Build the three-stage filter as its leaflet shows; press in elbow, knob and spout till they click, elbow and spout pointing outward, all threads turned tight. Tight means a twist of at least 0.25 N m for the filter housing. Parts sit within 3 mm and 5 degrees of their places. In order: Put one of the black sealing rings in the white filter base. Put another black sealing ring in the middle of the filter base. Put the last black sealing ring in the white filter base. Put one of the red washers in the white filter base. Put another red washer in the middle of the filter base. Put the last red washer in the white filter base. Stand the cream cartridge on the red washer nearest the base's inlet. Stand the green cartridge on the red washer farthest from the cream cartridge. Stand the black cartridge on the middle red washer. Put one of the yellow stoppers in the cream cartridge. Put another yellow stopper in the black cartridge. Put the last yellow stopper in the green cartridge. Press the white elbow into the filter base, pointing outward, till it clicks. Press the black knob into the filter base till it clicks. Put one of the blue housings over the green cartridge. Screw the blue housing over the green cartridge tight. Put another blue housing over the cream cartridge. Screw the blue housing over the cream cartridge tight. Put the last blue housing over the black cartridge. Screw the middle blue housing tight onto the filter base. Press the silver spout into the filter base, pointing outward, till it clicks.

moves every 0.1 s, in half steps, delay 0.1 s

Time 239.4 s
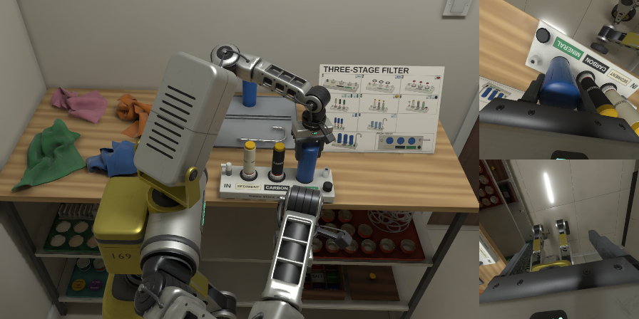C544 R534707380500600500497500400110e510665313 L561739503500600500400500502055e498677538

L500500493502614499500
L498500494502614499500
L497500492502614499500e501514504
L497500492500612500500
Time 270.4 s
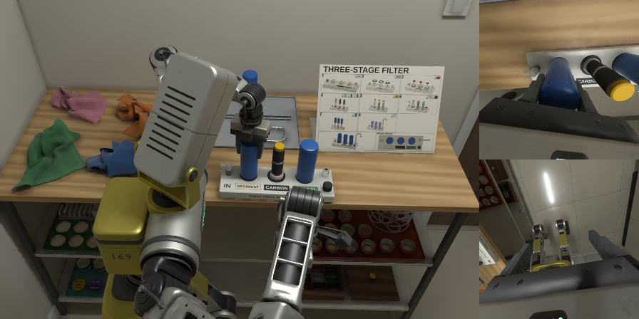C544 R534707380500600500497500400110e510665313 L515738506500600500594500465055e453679542

L498500501500502500495
L498500501500516500500
L498500501500538500500
L498500501500566500500
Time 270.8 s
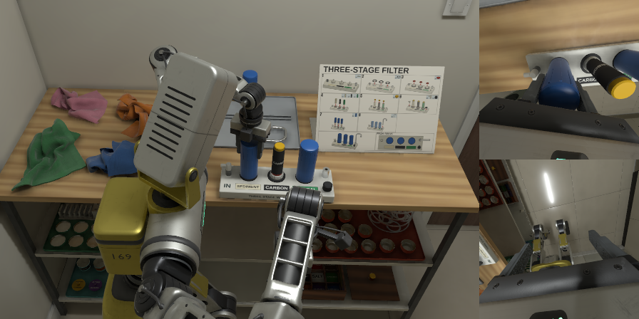C544 R534707380500600500497500400110e510665313 L515738506500600500588500453055e453680542

L498500501500590500500
L498500501500604500500
L498500501500610500500
L497500500500612500500
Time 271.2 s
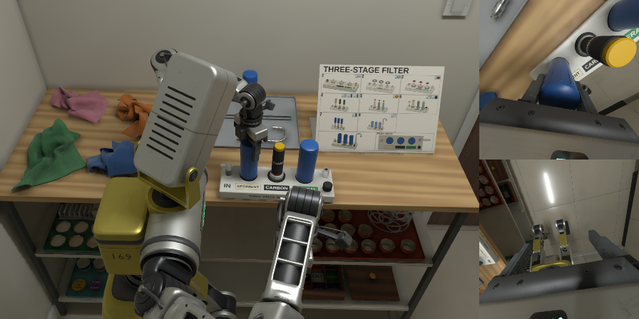C544 R534707380500600500497500400110e510665313 L515739506500600500536500407055e454683543

L497500500500612500500
L498500501500610500500e502520506
L498500501500610500500
L498500501498612501500
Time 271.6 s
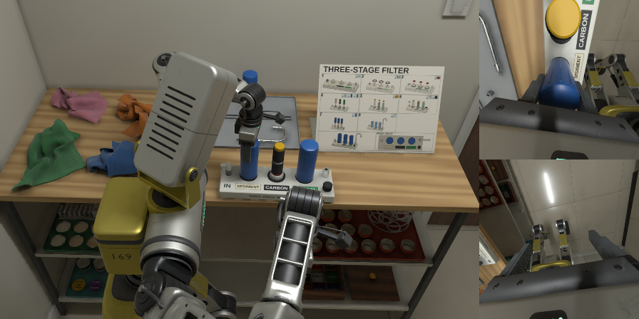C544 R534707380500600500497500400110e510665313 L516739506500600500457500410055e455687544

L497500500498612501500
L497500500498610501500
L498500501498610501500
L498500501498610501500
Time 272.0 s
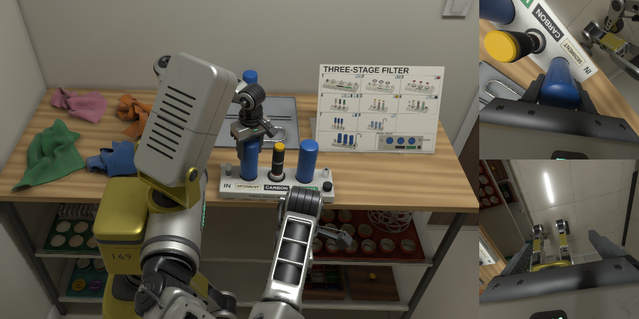C544 R534707380500600500497500400110e510665313 L516739506500600500405500469055e455689545

L498500501498610501500
L498500501498612501500e502516503
L498500501498612501500
L498500501498610501500
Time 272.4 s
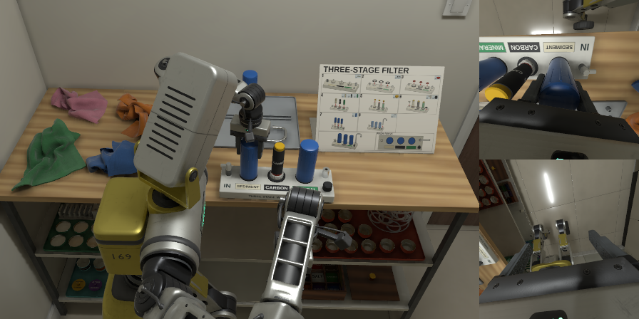C544 R534707380500600500497500400110e510665313 L515739506500600500412500548055e456692545

L498500501498610501500
L498500501498610501500
L498500501500608500500
L498500501500608500500
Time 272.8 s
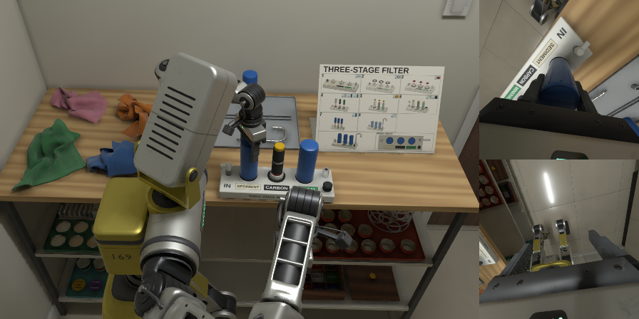C544 R534707380500600500497500400110e510665313 L515739506500600500474500597055e456693546

L498500501500610500500
L498500501500582500500
L498500501500538500500
hold
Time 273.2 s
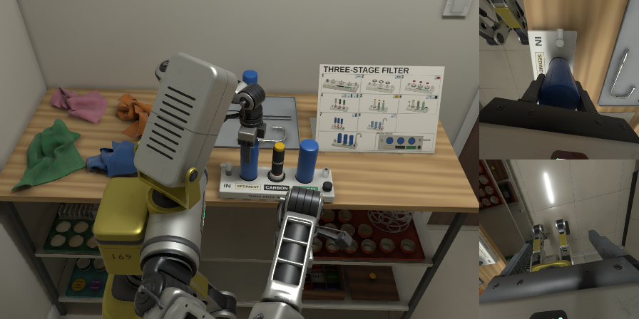C544 R534707380500600500497500400110e510665313 L515739506500600500531500595055e456693546

hold
L498500501501500502511
hold
L500498500500498500500
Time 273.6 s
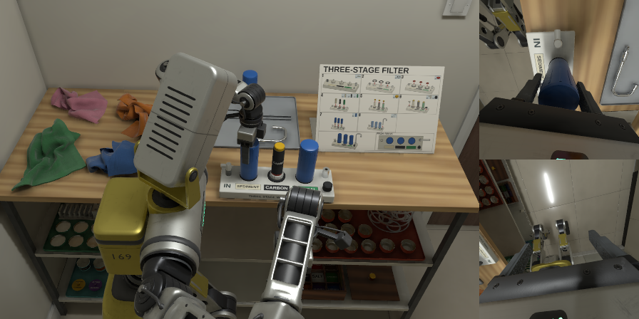C544 R533707380500600500497500400110e510665313 L515739506499600500531500595066e456693546

hold
L500500500500494500500
L500502500500474500500
L500500500500450500500e498502501
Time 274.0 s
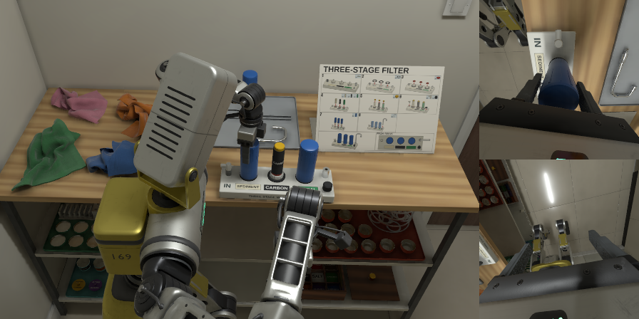C544 R534707380500600500497500400110e510665313 L515739506500600500523500597066e456693546

L499500498500422500500
L500500500500400500500
L500500500500392500500
L500500500500390500500
